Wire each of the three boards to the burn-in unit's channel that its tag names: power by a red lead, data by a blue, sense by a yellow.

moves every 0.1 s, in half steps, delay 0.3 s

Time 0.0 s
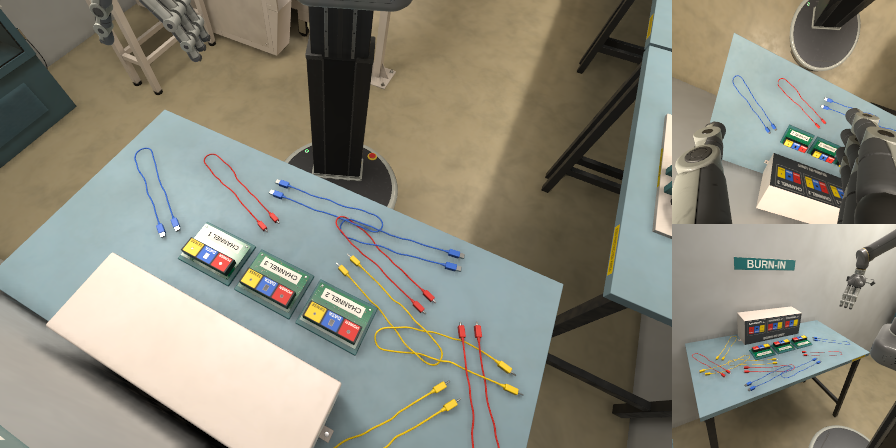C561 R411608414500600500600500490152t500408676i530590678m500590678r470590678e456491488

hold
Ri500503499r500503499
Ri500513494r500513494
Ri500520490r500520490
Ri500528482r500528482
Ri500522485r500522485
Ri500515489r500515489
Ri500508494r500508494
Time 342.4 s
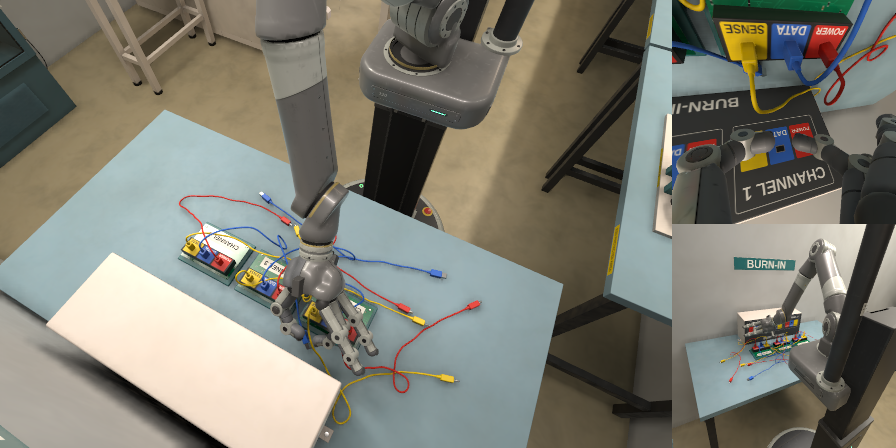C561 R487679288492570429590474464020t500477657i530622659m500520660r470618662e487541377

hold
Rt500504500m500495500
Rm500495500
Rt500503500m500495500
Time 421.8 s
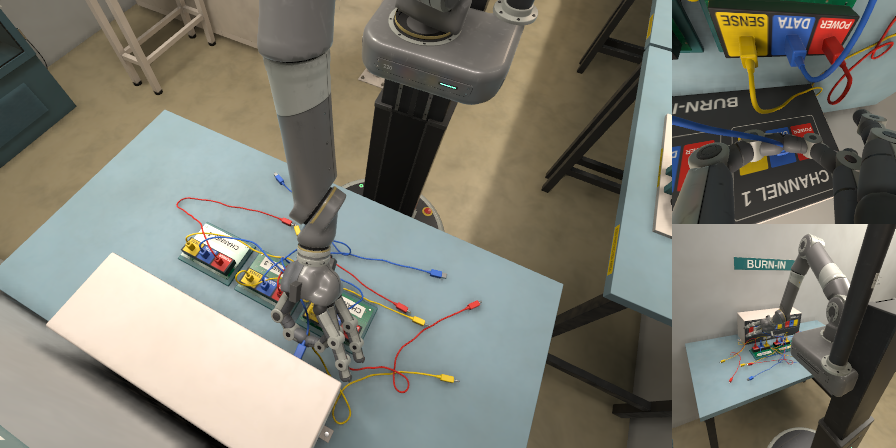C561 R486680286492570429590474464000t500489654i530598675m500507657r470596676e490537362

R495498491
R501500502m500473482r500501500
R501500502t500510495i500508496m500481489r500508496
Rt500499500i500517491m500499498r500520489
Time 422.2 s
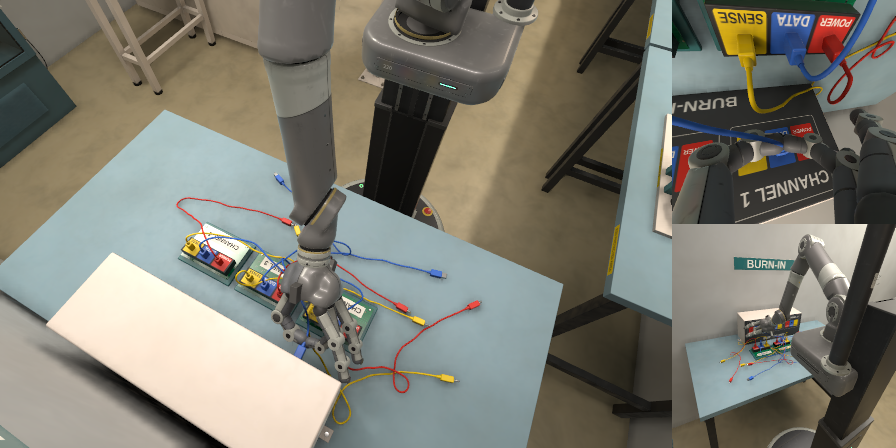C561 R486680286492570429590474464000t500489655i530595677m500507657r470594676e490537362

Rt500490503i500527482m500512502r500522487
Rt500489503m500514503r500520487
Rt500489503m500515503r500514489
Rt500494501i500507494m500507501
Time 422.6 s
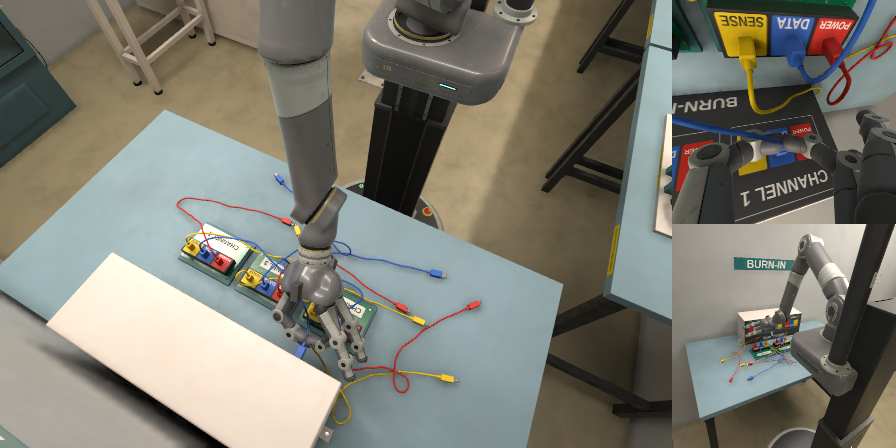C561 R486680286492570429590474464004t500485657i530614665m500511658r470614666e491537362

R501500502t500498500m500501500
R501498502t500498500m500501500r500503497
R503484510t500497500m500502500
R504466518504500500500m500503500r500503497
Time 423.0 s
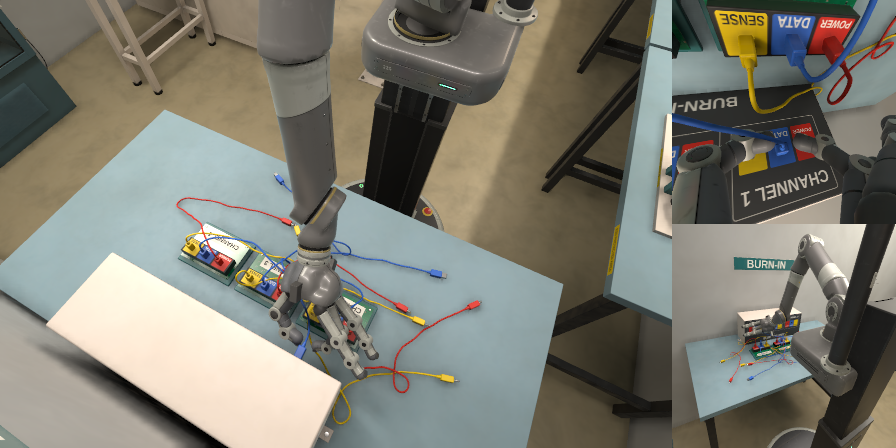C561 R486680286492570429590474464021t500477658i530624657m500521660r470622659e490537362

R501458521522502501500
R495460519538504505500r500504496
R489458516545504505500
R484458517548506506500
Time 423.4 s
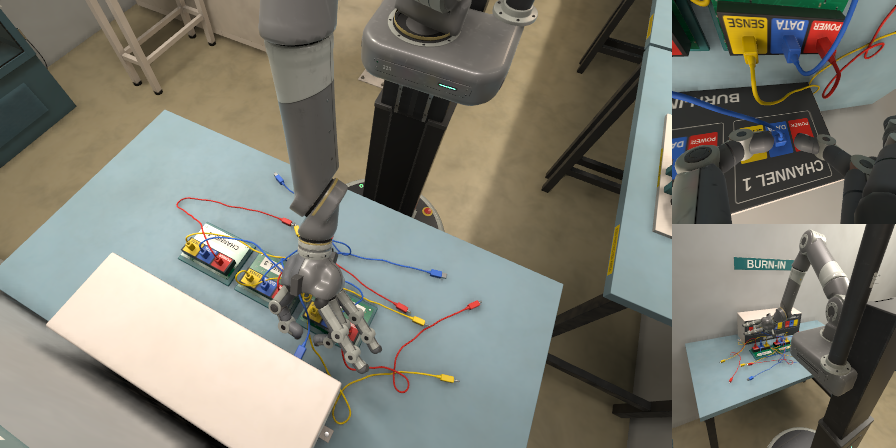C561 R486673290491577437590479461026t500475658i530624657m500524660r470622659e495529365

R478456521543506505500
R474448523534504503500
R471448522523502503500
R474454518510502501500
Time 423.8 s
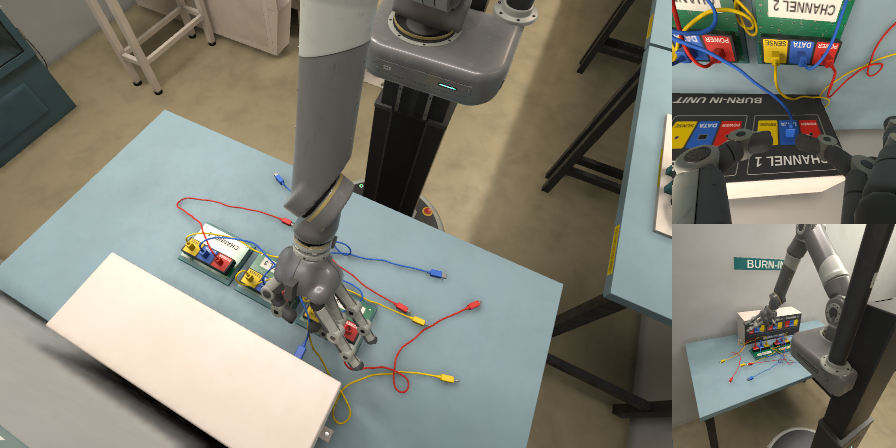C561 R483665294486591461589494455026t500474658i530624657m500524660r470622659e510516366

R481468511
R491484505
hold
hold
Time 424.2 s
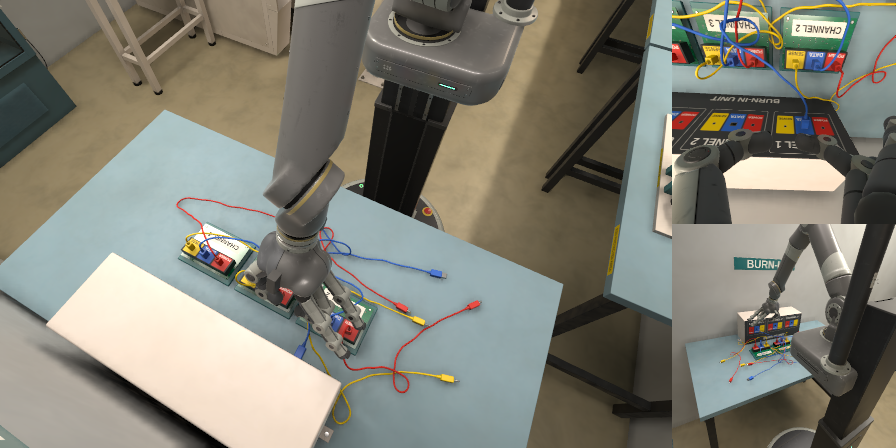C561 R478656298485594471588499453026t500474658i530624657m500524660r470622659e511511372

hold
R499496514501492506500t500502499m500498499r500502498
R497492530503480512500t500504499i500496503m500495498r500500499
R499498540502466522500t500502499i500500501m500498499r500502498
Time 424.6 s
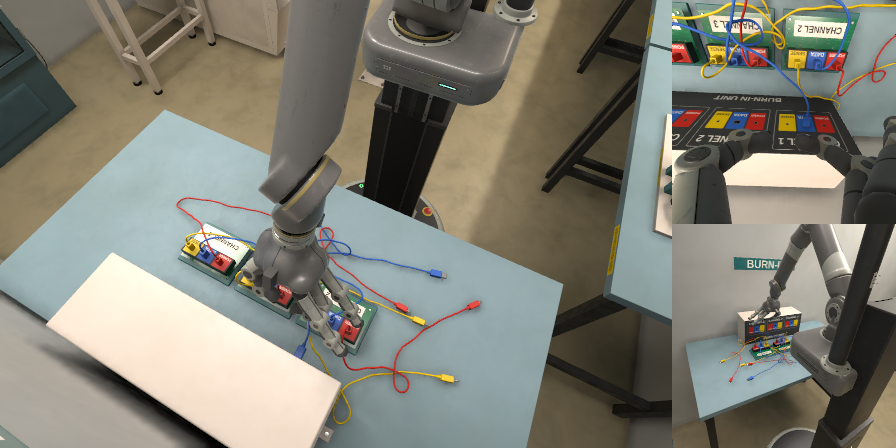C561 R478655299485594471589500454026t500474658i530624657m500524660r470622659e511511373

R496510551503454528500t500504499i500496503m500495498r500501499
R498518562504448526500t500499500i500502498m500501501r500505496
R495522573505448523500t500499501
R491526590506456517500i500503498
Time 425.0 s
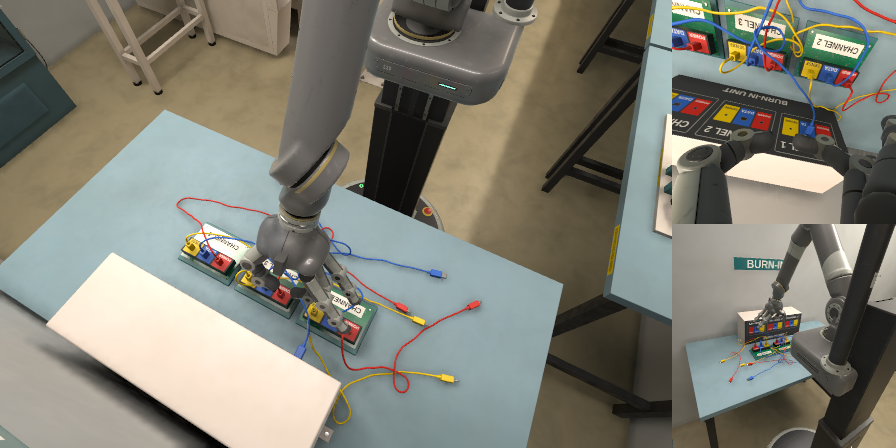C561 R477655307478592468596515476020t500477657i530623658m500520659r470619662e518507374

R490530600509464511500r500504496
R491534604511472503500
R489536609512478500500
R488536611511482498500r500504496
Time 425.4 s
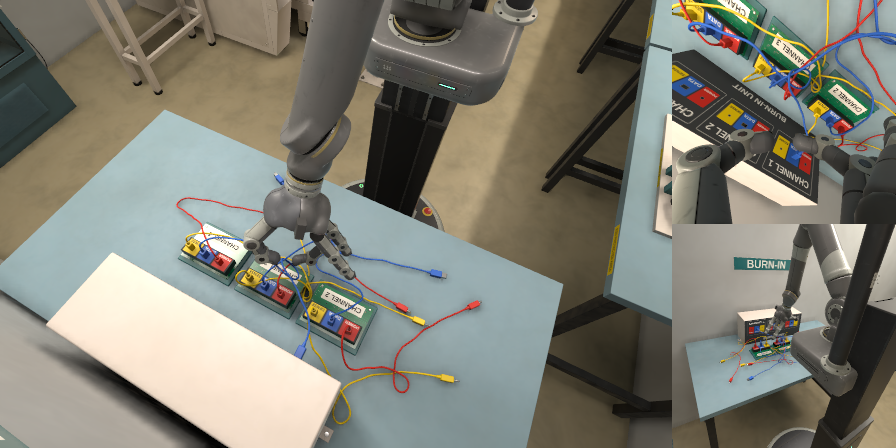C561 R476661326478591465595528512022t500476658i530625656m500521660r470622659e520507374

R490534611512482497500
R489534605513474494500
R489532598513466494500
R489530586513458494500
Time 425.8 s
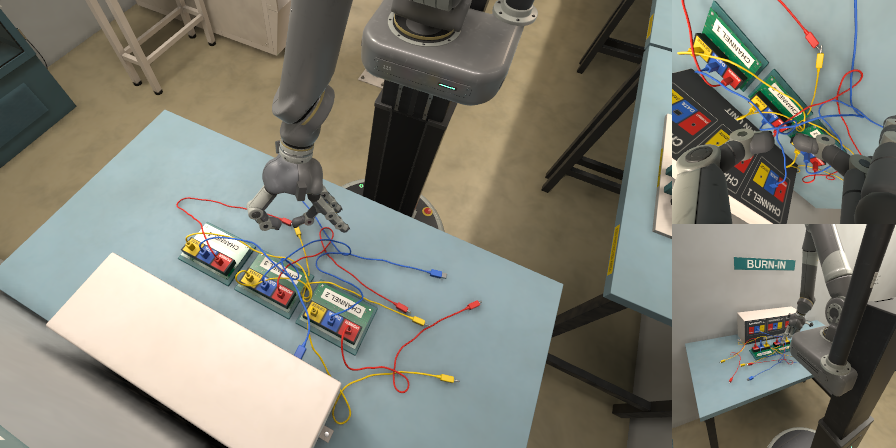C561 R473670354485594470592524532022t500476658i530625657m500521660r470621660e511509376

R492528571515450493500
R493524551516446492500e477524486
R493518535519448493500e510530454
R497516523520452495500e522530447
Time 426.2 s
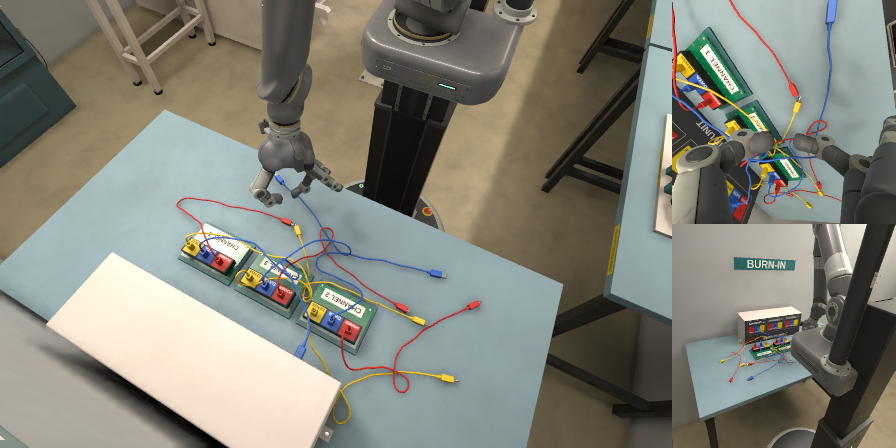C561 R472676370497597476578517560022t500476658i530625657m500521660r470621660e498513380

R499516517520458495500
R498518513516470495500
R498522508509486499500
R501520502503496501500
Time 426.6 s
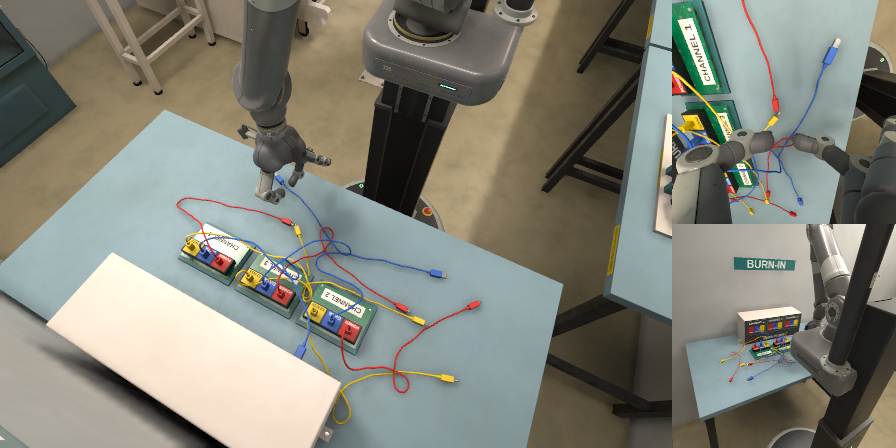C561 R471680377509599493549502587022t500476658i530625657m500521660r470621660e500520370

hold
hold
hold
hold
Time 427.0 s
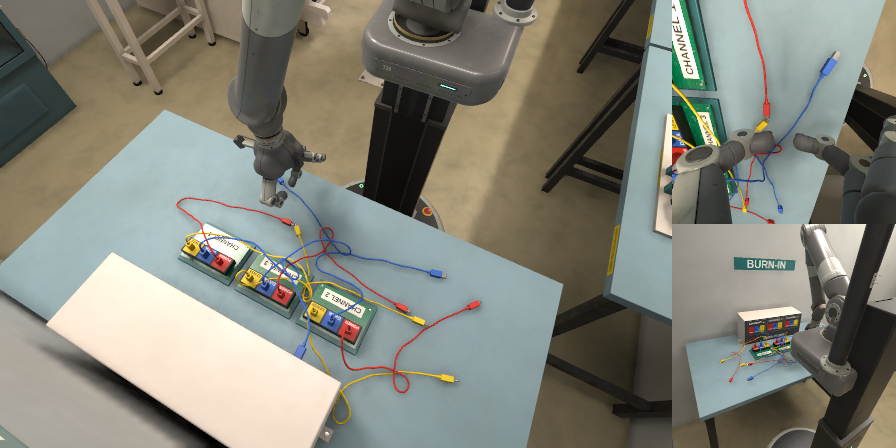C561 R471683378510599495546500589022t500476658i530625657m500521660r470621660e499523367

R495516491498500492500
R492534484493500481500
R489546478488502470500
R488550477486502457500
R489552478483502449500
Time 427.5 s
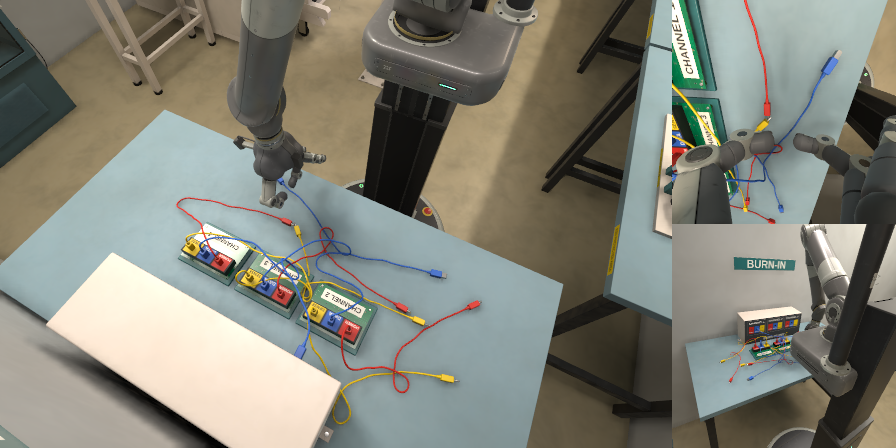C561 R471686376514599494546499589022t500476658i530625657m500521660r470621660e495528366

R489554481483502449500
R490554487487502463500
R495550491491502477500
R500538493
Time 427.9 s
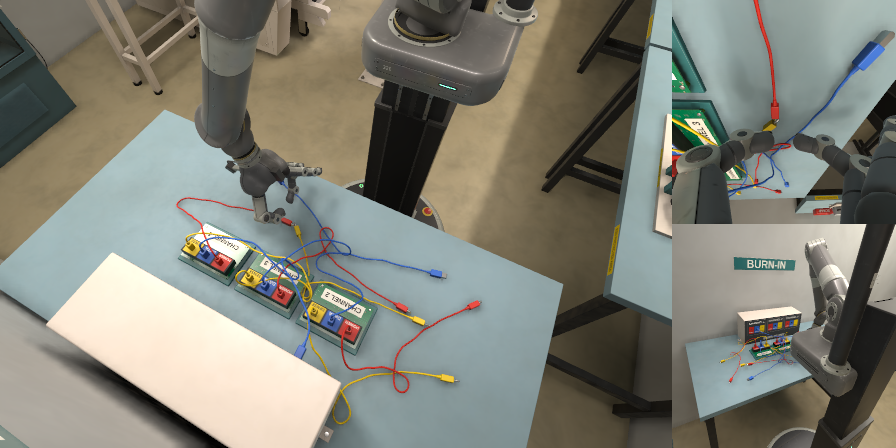C561 R469697371545588484546493589022t500476658i530625657m500521660r470621660e475549370

R501528497t500504500m500496500r500503497
R500516500498500501500t500505500
Rm500495500
Rt500503501m500495500
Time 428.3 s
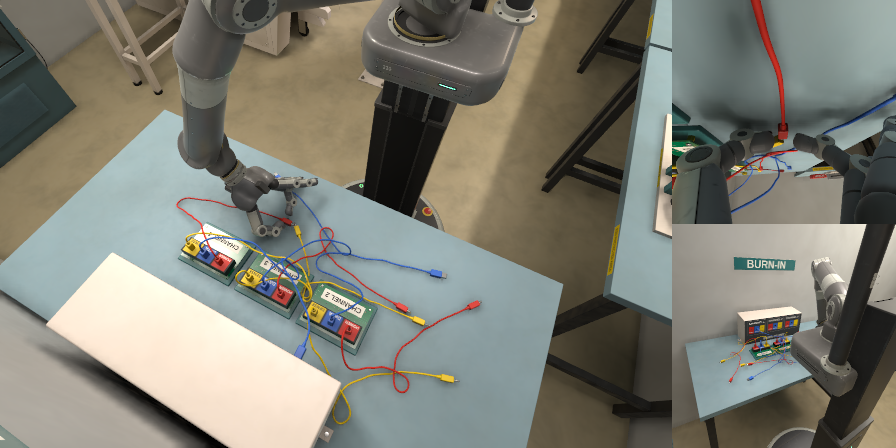C561 R468706369557580479545490589022t500476658i530625657m500521660r470621660e468561373

Rt500502501m500495500
Rt500502501m500495500
Rt500498501m500499500
Rt500499500i500497502m500497498r500502498
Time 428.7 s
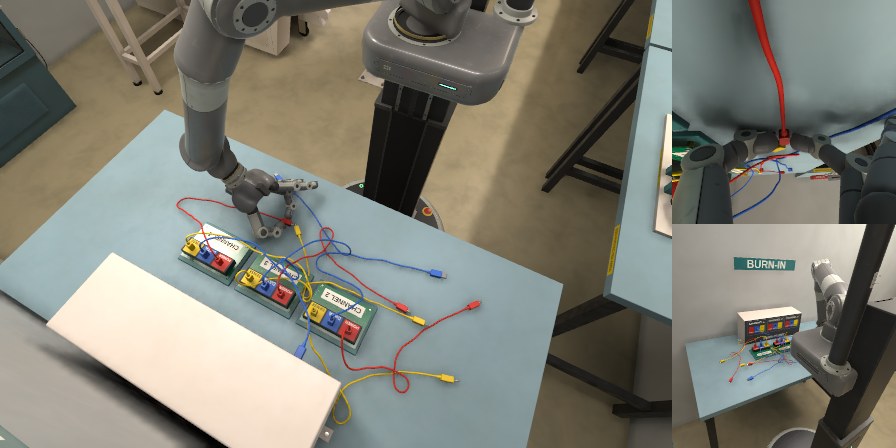C561 R468707369557580479545491589012t500481657i530626656m500516660r470620661e468562373

Rt500500499i500493506m500496497r500498501
Rt500502500i500493506m500495498r500495504
R500504500i500493506r500495504
R500498500i500493506m500497499r500497502
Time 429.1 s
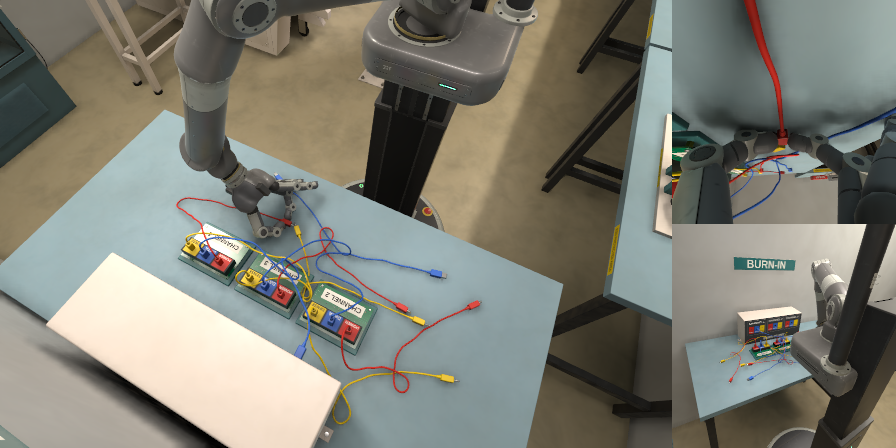C561 R468707369557580479545491589010t500480656i530625657m500514659r470618662e468562373

R500490500i500493506m500496498
R500484500t500503499i500492506
R502482499i500492506r500502499
R500484500t500502499i500492506m500497499r500504497
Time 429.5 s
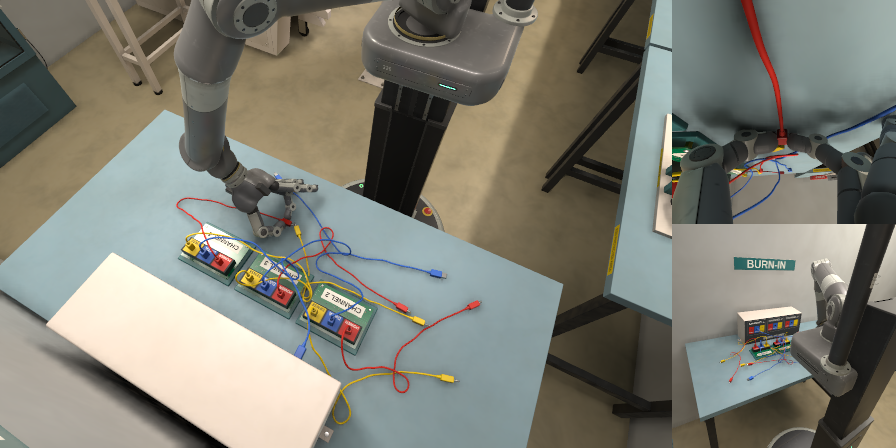C561 R468706369557580480545490589009t500481657i530621660m500513660r470610669e468561373

R500488500t500502500i500492505m500498499r500506496
R500494500r500505496
R500498500i500497502r500503498
Ri500501500
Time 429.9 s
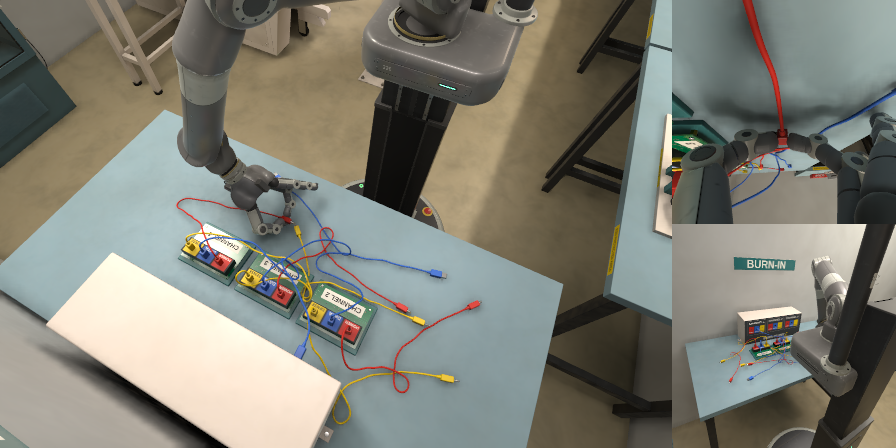C561 R468703369557580479545491589009t500481657i530611667m500514660r470611668e469558373

hold
R500498500t500502499i500501499m500496498r500502498
R500486500t500504498i500498501m500493497r500500499
R500470500t500505497i500496503m500491495r500498502
R501450495502504499500i500492505m500491496r500497502
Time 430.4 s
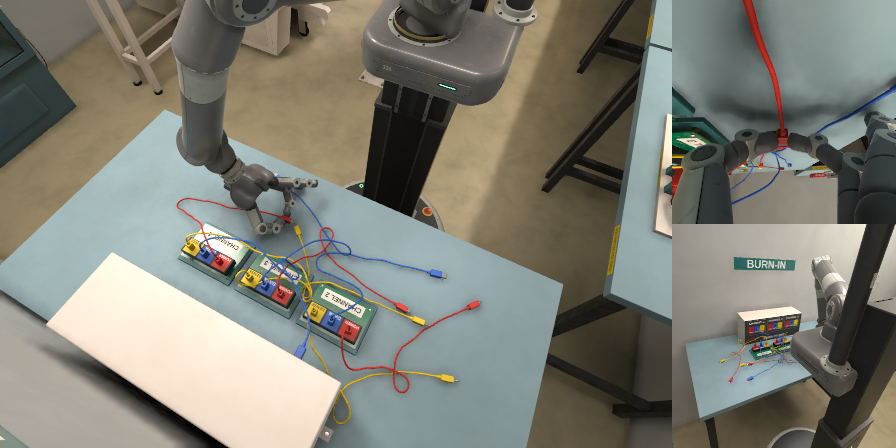C561 R468702369557580479545491589010t500481658i530609669m500514660r470615666e469557373

R503436489502510496500t500506498r500498501
R503432482504524491500t500505498i500496502
R502432476503536486500t500506497i500497501m500490495r500495503
R502434473504540484500t500507496i500497501m500488493r500494504
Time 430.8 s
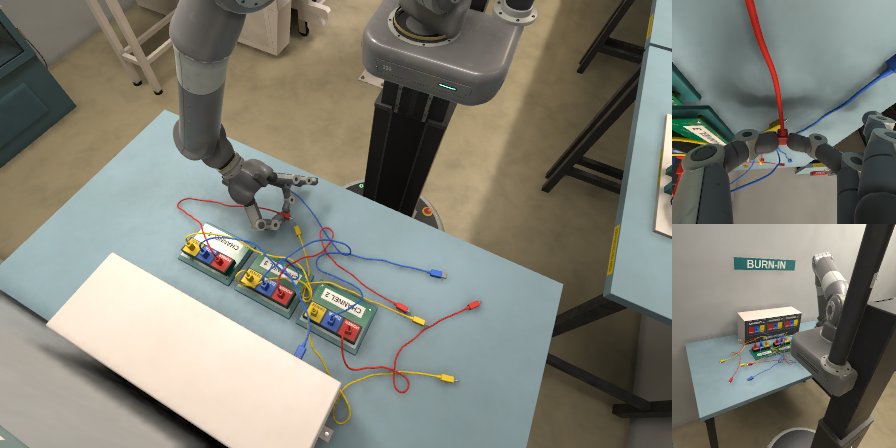C561 R468694368557580478547490588008t500482657i530604672m500513660r470610669e472548374

R503436470506540482500t500508496i500496502m500486492r500494504
R505434466506536482500t500509495i500495502m500484491
R506432464503532482500t500510495m500483490r500499500
R504430460501532483500t500511494m500482489
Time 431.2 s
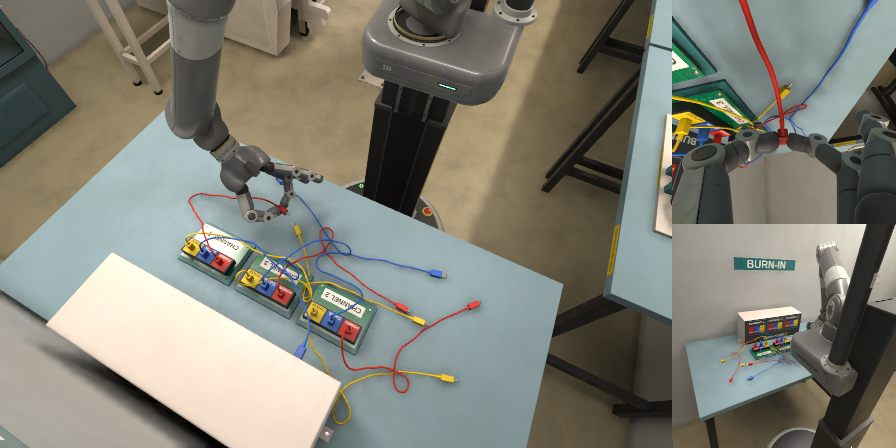C561 R469679363556575466568482571007t500482657i530599674m500513660r470605672e474537380

R505430457504530484500t500512494
R509436450503528482500r500497501
R515444444502528480500r500495502
R519456439502528480500
